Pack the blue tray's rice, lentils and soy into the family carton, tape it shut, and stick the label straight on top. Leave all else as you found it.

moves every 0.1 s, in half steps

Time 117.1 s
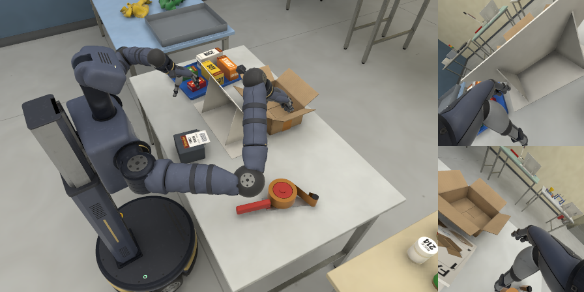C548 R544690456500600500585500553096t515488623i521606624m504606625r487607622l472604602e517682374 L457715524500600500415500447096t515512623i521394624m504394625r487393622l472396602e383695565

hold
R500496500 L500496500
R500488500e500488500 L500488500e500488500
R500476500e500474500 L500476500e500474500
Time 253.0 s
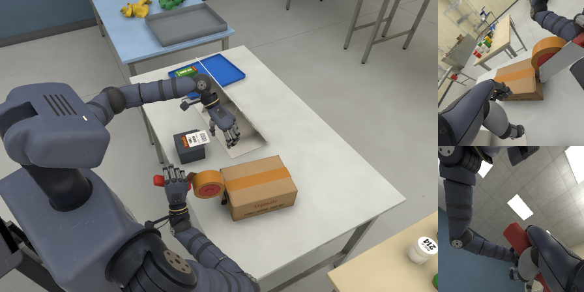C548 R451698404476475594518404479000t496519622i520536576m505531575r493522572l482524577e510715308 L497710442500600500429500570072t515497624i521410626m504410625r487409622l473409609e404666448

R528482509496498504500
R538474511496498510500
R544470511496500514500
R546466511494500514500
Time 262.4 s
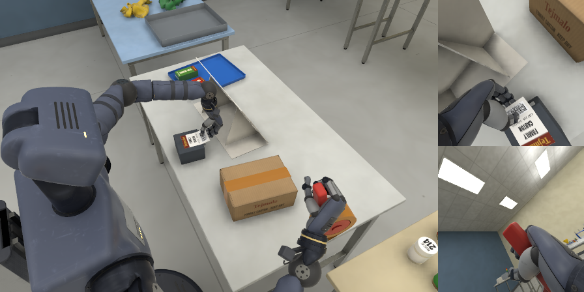C548 R553649355484483597576435501000t496519622i520536576m505531575r492522572l482523577e498716259 L479736473445582481423442474013t515469624i521440625m504444625r487443622l472442609e412663455

Lt500496500i500504500m500505500r500505500l500504500
Lt500496500i500504500m500505500r500505500l500504500
Lt500496500i500505500
Lt500495500i500505500
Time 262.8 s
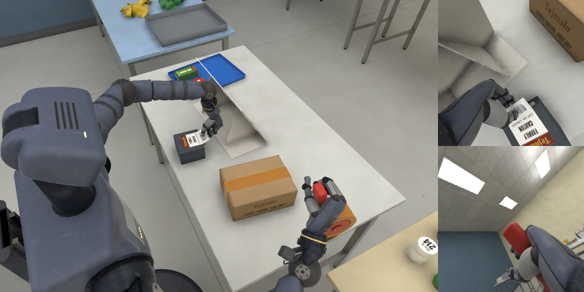C548 R553649355484483597576435501000t496519622i520536576m505531575r492522572l482523577e498716259 L479736473445582481423442474003t515465624i521445625m504449626r487449622l472447609e412663455

Lt500495500i500505500
Lt500494498i500502499m500502499r500504500l500504500
Lt502482493i499508496m500506497
Lt504470486i499514493m501510495
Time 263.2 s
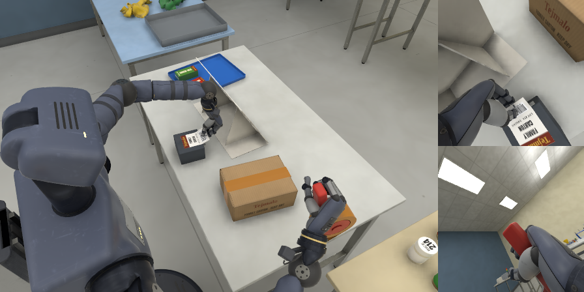C548 R553649355484483597576434501000t496519622i520536576m505531575r492522572l482523577e498716259 L479736473445582481423442474000t515462624i521449624m504449625r487452622l472450609e412663455

Lt504468484i499515493m501510495
Li498515493m501511494
hold
hold
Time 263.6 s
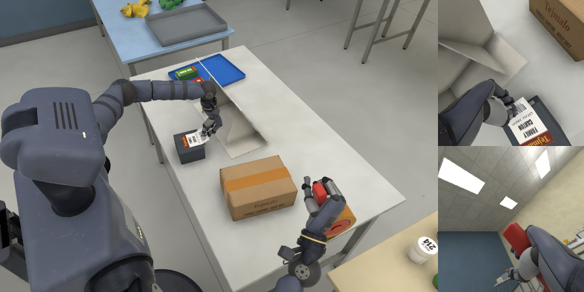C548 R553649355484483597576434501000t496519622i520536576m505531575r492522572l482523577e498716259 L478736473445582481423442474000t515460623i519450624m508450625r487453622l472451609e412663455

R500498498 L504502500
Lm497511494
hold
R500500504 L502502502
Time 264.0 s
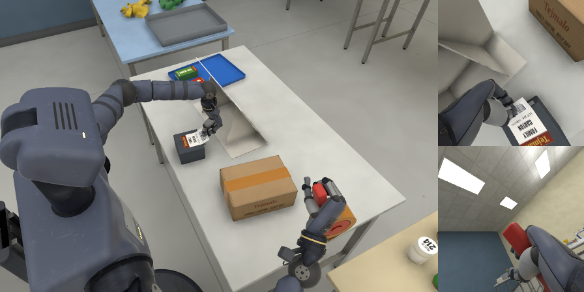C548 R553648355484483597576434501000t496519622i520536576m505531575r492522572l482523577e498716259 L479736473445581481423442474000t514460623i518450624m505450626r487453622l472451609e412663455

L502490502
L502472504
R500498500 L500448502e488474506
L492428498i502516492e484466508
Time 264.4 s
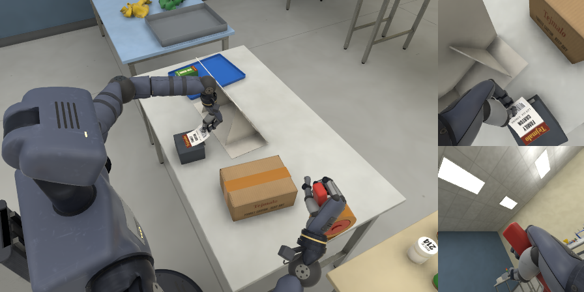C548 R554649355484483597576435501000t496519622i520536576m505531575r492522572l482523577e498716259 L479728473446582481423442474000t515459623i518449624m505451626r487453622l472451609e411661456

L486412494
L484402492
L484400490500500498500
L492400482
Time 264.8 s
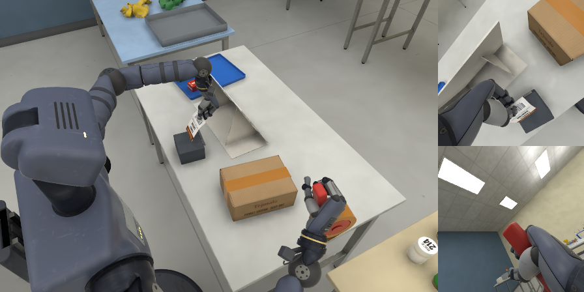C548 R553649355484483597576434501000t496519622i520536576m505531575r492522572l482523577e498716259 L476707472447583482422444473000t515459623i520449624m505450626r487453622l472451609e405653457

L509408462502500496500
L533422435502500492500
L552442415502500492500e528482499
Re502498496 L562460407502500494500e548484499
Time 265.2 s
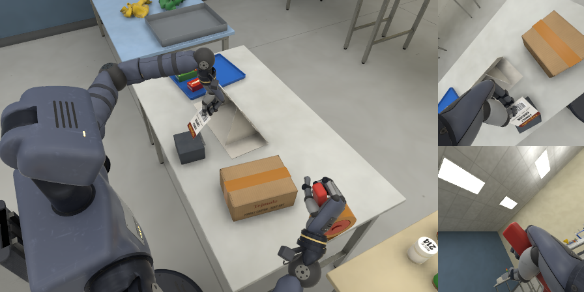C548 R553648355484483597576434501000t496519622i520536576m505531575r492522572l482523577e498716260 L484691457451586484419449472000t515459623i520449624m505450626r487453622l472451609e407649458

L566470403502502494500e560492495
Re506500494 L566478401500502494500t503472486i500515493m500512493e566496493
L568484403500500494500e568492489
L568488403502500494500
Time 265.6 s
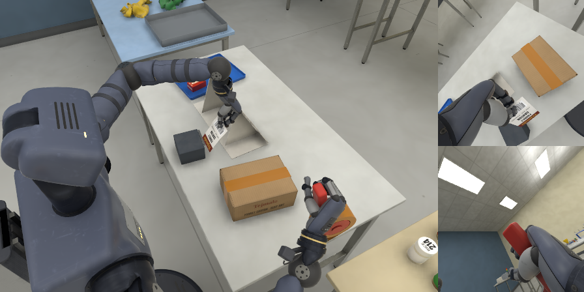C548 R553649355484483597576435501000t496519622i520536576m505531575r492522572l482523577e498716259 L499687435455588485416453472000t515459623i519449624m506451625r487453622l472451609e421647456

L568492401502500492500
L568498401502500492500i500516492m499513492
L568504403502500492500
L570510405502500492500
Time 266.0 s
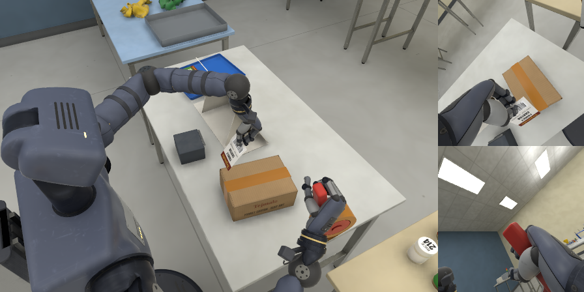C548 R553649355484483597576435501000t496519622i520536576m505531575r492522572l482523577e498716259 L515687414460591487414458472000t517459623i524450624m505451625r487453622l472451609e439647450

L566524409502500490500i497512494m500512493e573508458
Re500498496 L558540419504498488500e559512463
L541550441504498488500
L519552472
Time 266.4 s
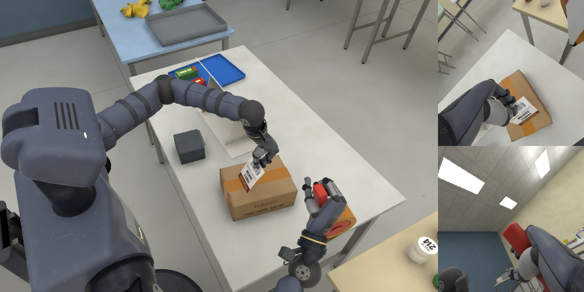C548 R554649355484483597576435501000t496519622i520536576m505531575r492522572l482523577e498716259 L527696398467594489411465470000t517459623i523449625m506450625r487453622l472451609e453650441

L504540494500500496500
hold
Li496514494m500513492
hold
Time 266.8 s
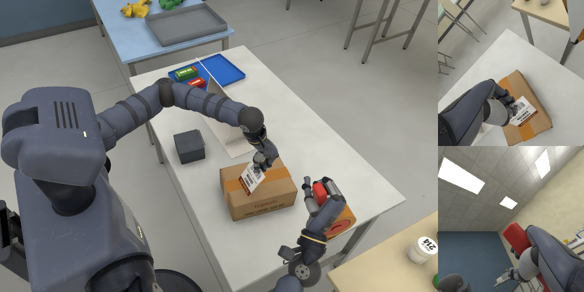C548 R553649355484483597576434501000t496519622i520536576m505531575r492522572l482523577e498716259 L527700398468594489411466470000t516458623i519447625m504452625r487453622l472451609e453653441

L498500500t501474486i498516492
Lt503473487i501522490m502510495
hold
L496500500t500473486i499520490m502509495
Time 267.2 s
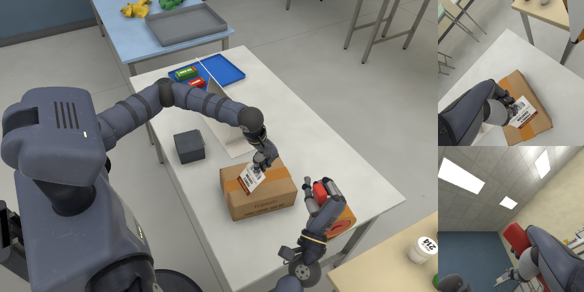C548 R553649355484483597576435501000t496519622i520536576m505531575r492522572l482523577e498716259 L527700398468594489411466470000t517459623i522449625m502452625r487453622l472451609e453653441

L496500500i498517491
L498500500
Lt500472486m501511493
hold
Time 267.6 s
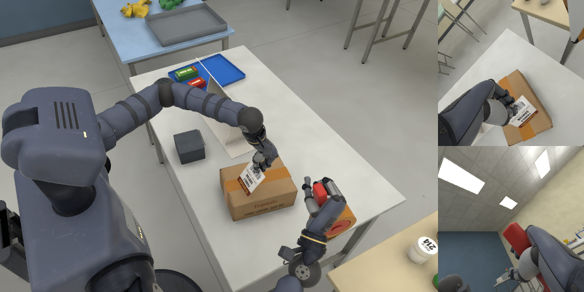C548 R553649355484483597576435501000t496519622i520536576m505531575r492522572l482523577e498716259 L526700398468594489411466470000t517459623i521448625m505452625r487453622l472451609e453653441

L500500500
L504506498500506500500t499472486m500513492
L510514496502512500500
L512516494502512500500
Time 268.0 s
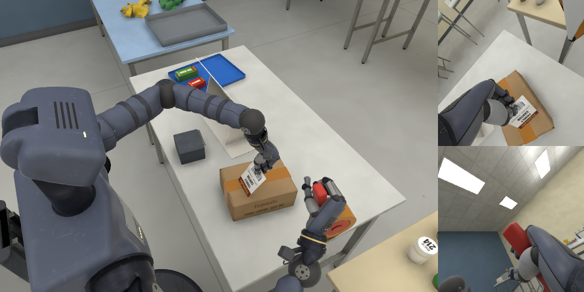C548 R553649355484483597576435501000t496519622i520536576m505531575r492522572l482523577e498716259 L528703398467594491409466475000t517459623i521448625m503452625r487453622l472451609e453654441

L512516494500512500500m502511493
L510518496
L508522502500504500500
L516528508
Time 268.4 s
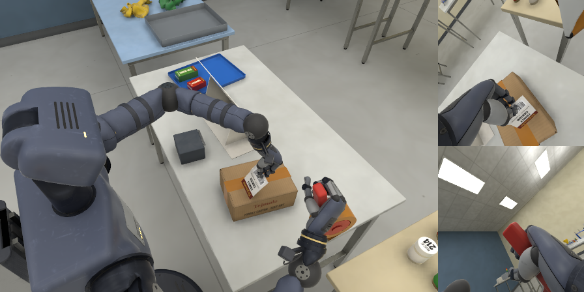C548 R553649355484483597576435501000t496519622i520536576m505531575r492522572l482523577e498716259 L530707398466594493408465480000t517459623i521448625m502452625r487453622l472451609e455656439

L524532514
L530534515500500498500
L532534515t498473486i498518491
L528534513
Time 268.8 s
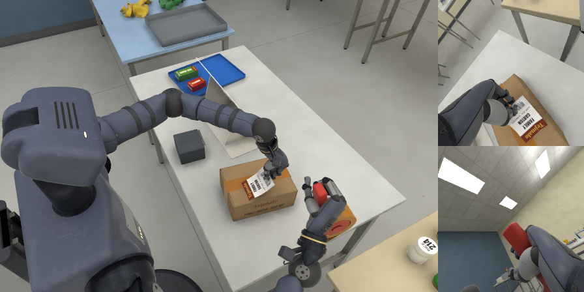C548 R553649355484483597576435501000t496519622i520536576m505531575r492522572l482523577e498716259 L537715401466594493408466480000t516459623i521448625m502452625r487453622l472451609e458660436

L524534512
L520534512
L516530510
L508516506
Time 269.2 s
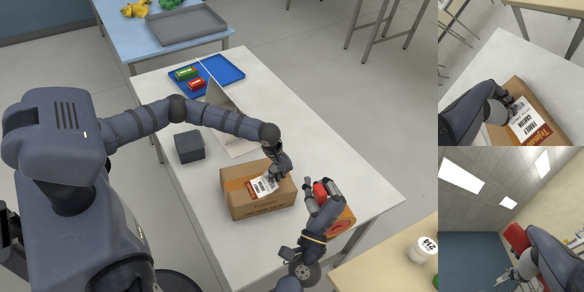C548 R553649355484483597576435501000t496519622i520536576m505531575r492522572l482523577e498716259 L542722403467594493408466480000t516459623i521448625m502452625r487453622l472451609e460663433

hold
hold
hold
L500500500t497473486i498519491m503512493
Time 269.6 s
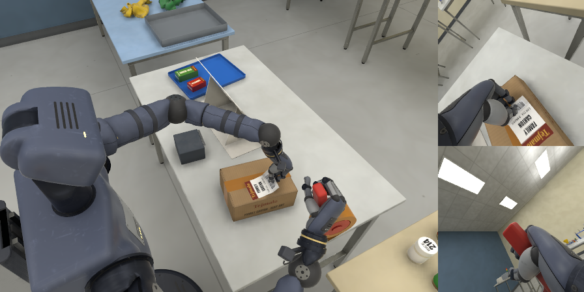C548 R553649355484483597576434501000t496519622i520536576m505531575r492522572l482523577e498716259 L542722403467594493408466480000t516459623i521448625m502452625r487453622l472451609e460663433

L500494500
L500484498500502500500e504484502
L502478496500504500500
L502480494500508500500
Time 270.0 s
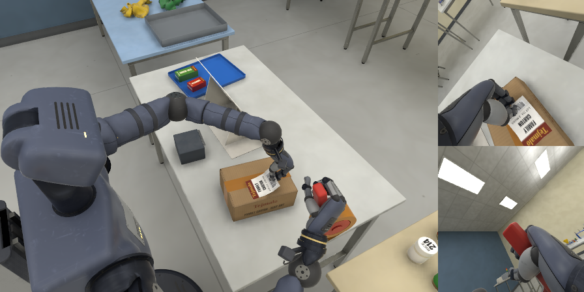C548 R553649355484483597576435501000t496519622i520536576m505531575r492522572l482523577e498716259 L542719403467594494408466482000t516459623i520448625m505452625r487453622l472451609e461661433

L504488492500510500500
L506494492500512500500
L504500494500510500500
L502506494500508500500
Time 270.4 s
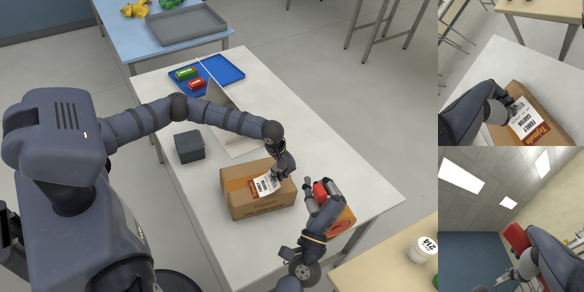C548 R553649355484483597576435501000t496519622i520536576m505531575r492522572l482523577e498716259 L543718402466594496407466489000t516459623i520448625m505452625r487453622l472451609e462660432

L502512496500506500500t496473487m501513492
L500518498
L500516500
L498508500
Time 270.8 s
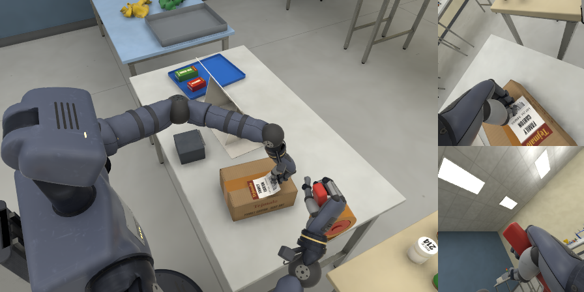C548 R553649355484483597576435501000t496519622i520536576m505531575r492522572l482523577e498716259 L544721401466594497406466491000t515459624i520448625m503452625r487453622l472451609e462662431

hold
hold
hold
L500500500
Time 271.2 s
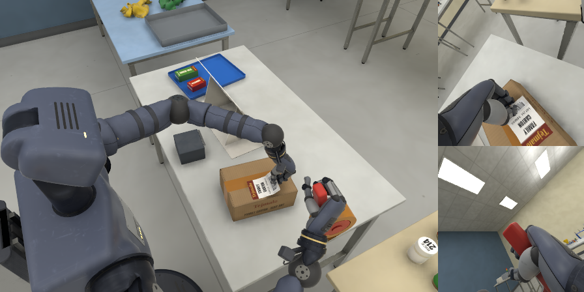C548 R553649355484483597576435501000t496519622i520536576m505531575r492522572l482523577e498716259 L543721401466594497406466491000t515459624i520448625m503452625r487453622l472451609e462662431

hold
L498500502496500498500
L496502506490498498500
L496502508488496496500
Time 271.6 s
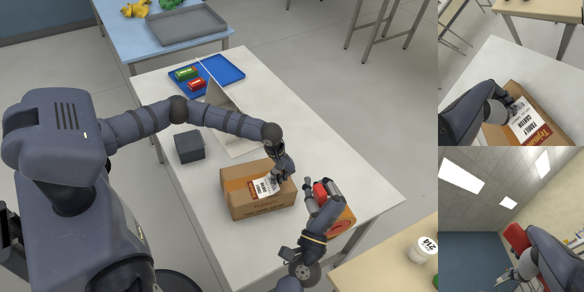C548 R553649355484483597576435501000t496519622i520536576m505531575r492522572l482523577e498716259 L543722402467594492406466492000t515459624i520448625m503452625r487453622l472451609e461663432

L496502508488496496500
L496506506490498498500
L498510506492498498500
L500512506
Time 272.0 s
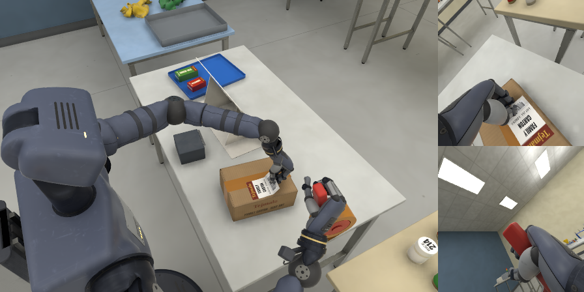C548 R553649355484483597576435501000t496519622i520536576m505531575r492522572l482523577e498716259 L543724403469594485406468492000t515459624i520448625m503452625r487453622l472451609e459666434

L502514504t495474487i499520490
L502510500
hold
hold
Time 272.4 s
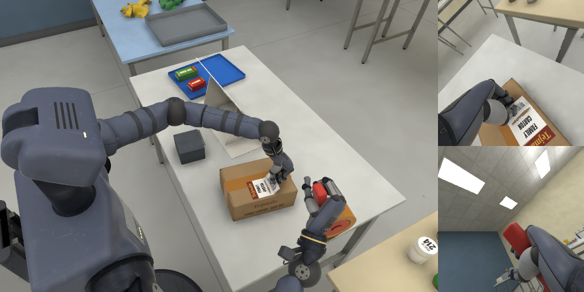C548 R553649355484483597576434501000t496519622i520536576m505531575r492522572l482523577e498716259 L543725403469594485406468492000t515459624i520448625m503452625r487453622l472451609e459666433

L496502498502500492500t497480491i500515493m502510494
L492502498506498486500t498493497i500505498m501503498
L488502494506498484500t499500500i498499500m500499500r500499500l500499500
L488502492506500484500t498501499i496497500m500497500r500497500l500497500
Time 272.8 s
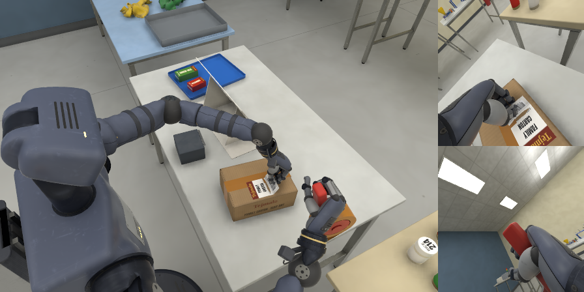C548 R553649355484483597576434501000t496519622i520536576m505531575r492522572l482523577e498716259 L543725403479597488403478490000t516460624i521448625m503450626r487452622l473450609e455667436

L488506496508500484500t499503500i498496500m500497500r500496500l500496500
L488506496508500484500t499504500i500495500m500496500r500495500l500495500
L488506498508498484500t499513501i500487501m501488500r500486500l499487500e474504517
L488508496506498484500t500520501i500476500m501478501r500478500l499479500e476504514
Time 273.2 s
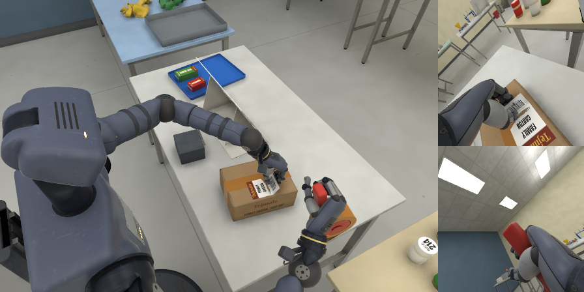C548 R553649355484483597576434501000t496519622i520536576m505531575r492522572l482523577e498716259 L541725403492599493401491488015t514469624i521439625m503441626r487441622l472440609e450668440

L488506496506498484500t500525500i500469498m501479500r500476500l500475501
L490502496508500482500t500519500i500470497m500479500r500477500l500481501
L490504494508500482500t500510500m500486499l501489500
L490504496506498484500i500499501l501493499
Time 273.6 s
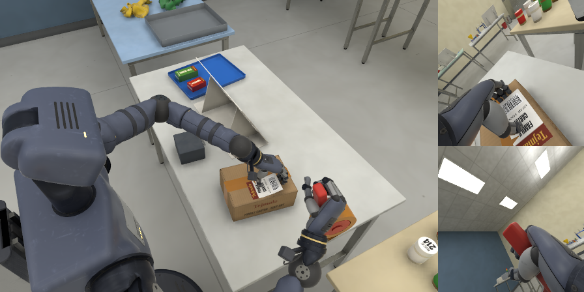C548 R553649355484483597576435501000t496519622i520536576m505531575r492522572l482523577e498716259 L540727403505600498401504487065t515491625i520406623m504416626r487415622l472416610e445671442

L490504498506498484500i501507503
L492504498506498484500i501508502
L498504500504500490500
L502506500i500502500
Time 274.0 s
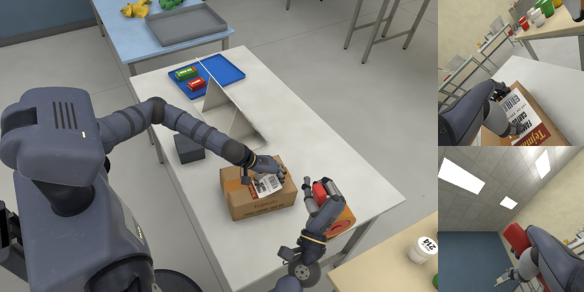C548 R553648355484483597575434501000t496519622i520536576m505531575r492522572l482523577e498716259 L539726402514599501402514487062t514492625i521414625m504414625r487414622l473413609e441674443

L506506502t501500500
L506506502
L506506502
L506506502
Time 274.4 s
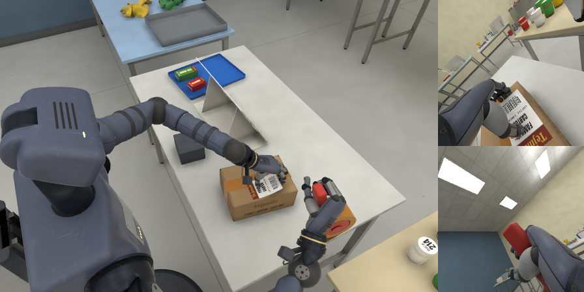C548 R553649355484483597576434501000t496519622i520536576m505531575r492522572l482523577e498716259 L540726403513599501402513487065t514495624i521415625m504414625r487414622l473413609e442674443

L508506502t501497500i500501500
L508504502t501493500i500503500m500502500
Lt501489500i500505500m500503500
L502504502t500497500i500499500m501500500
